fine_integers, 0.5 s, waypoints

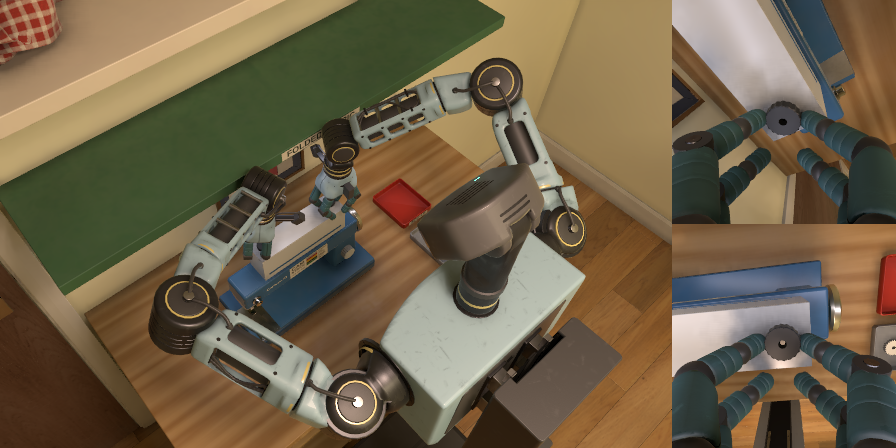R 485 -89 269, 7 1 -100, -10 -99 -2, 24, tips 19 -21 131, 19 19 131, -19 16 130, -19 -17 130. L 513 109 275, 19 7 -98, -82 57 -12, 25, tips 18 20 131, 19 -21 131, -19 -19 131, -19 20 131. Base. Camera -141 444 1349, 44 -38 -81, -65 -76 0
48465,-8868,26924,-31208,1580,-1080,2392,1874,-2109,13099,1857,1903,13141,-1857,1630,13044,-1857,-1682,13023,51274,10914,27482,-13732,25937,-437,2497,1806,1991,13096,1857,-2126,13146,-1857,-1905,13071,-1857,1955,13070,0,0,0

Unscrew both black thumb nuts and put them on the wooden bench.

49375,-10538,27047,-28331,-15929,-992,669,1876,-698,12653,1857,-217,12307,-1857,-94,12369,-1857,18,12348,49423,11018,27072,-26278,14924,-907,685,1903,731,12674,1857,206,12294,-1857,-108,12426,-1857,158,12425,3,10,2
